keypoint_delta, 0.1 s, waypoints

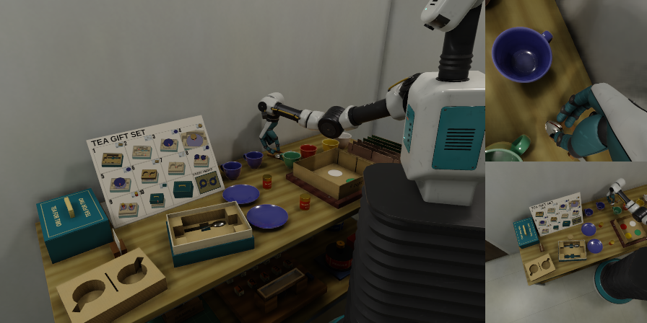R 132 623 1417, 47 85 -24, -76 53 39, 13, tips 15 33 125, 24 61 126, 6 61 125, -10 40 67, -21 39 59. Base. Camera 673, -1 43 90, 100 3 0

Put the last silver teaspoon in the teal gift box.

R490508497506495504513492499t500500500i500500500m500500500r499500500l500500501 B500500499
